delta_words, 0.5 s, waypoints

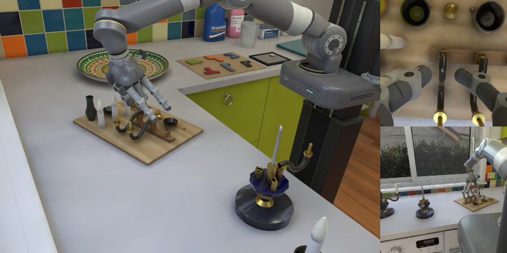R -160 501 1000, 18 96 23, 78 0 -63, 29, tips 0 -27 176, 30 125 157, 0 24 178, -30 122 159. Camera 609, 3 50 86, 100 -5 0

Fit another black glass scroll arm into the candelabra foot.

R right 8 down 36 away 8 tipright 1 close 1t500502500i500500500m500498500r500503497
